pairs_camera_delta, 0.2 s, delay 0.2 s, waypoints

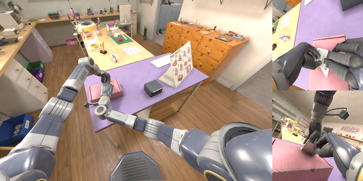R -223 -29 697, -11 -21 97, 8 -98 -20, 0, tips 18 47 122, 23 58 126, 6 48 123, -12 44 119, -27 50 109. L -248 -52 749, -12 78 61, -54 47 -70, 12, tips 14 -34 124, 21 -62 126, 4 -60 126, -12 -60 122, -28 -62 109. Base. Head -10 49. Camera 1428, 0 -65 -76

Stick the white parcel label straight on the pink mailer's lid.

R: position x=-1 y=-6 z=-2 rotation rx=+0.1 ry=-0.5 rz=-0.5 grip=+16 thumb thumb_x=-3 thumb_y=-14 thumb_z=+1 index index_x=-2 index_y=+4 index_z=-1 middle middle_x=+0 middle_y=+13 middle_z=+2 ring ring_x=-1 ring_y=+14 ring_z=+2 little little_x=+0 little_y=+8 little_z=+0 | L: position x=+0 y=+5 z=+3 rotation rx=-0.3 ry=-0.2 rz=+0.1 grip=+6 thumb thumb_x=+1 thumb_y=+0 thumb_z=-1 index index_x=+1 index_y=-10 index_z=+2 middle middle_x=+0 middle_y=+0 middle_z=-1 little little_x=+0 little_y=+0 little_z=+0 | base forward=+0 left=+0 turn_left=+0.0 | head pan=+0.1 tilt=+0.0
